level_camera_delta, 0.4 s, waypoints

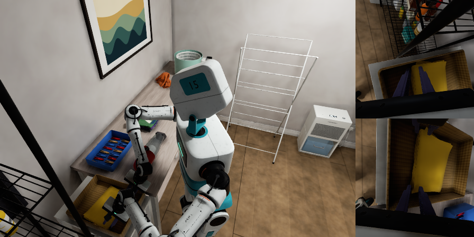R -275 1065 661, -43 90 5, -83 -42 38, 24. L -350 1064 497, -47 88 -3, -82 -42 38, 26. Base. Camera 1111, 0 62 78, 100 0 0

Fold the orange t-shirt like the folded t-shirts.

R506483498500500500503 L506483498500500500500 B500500500
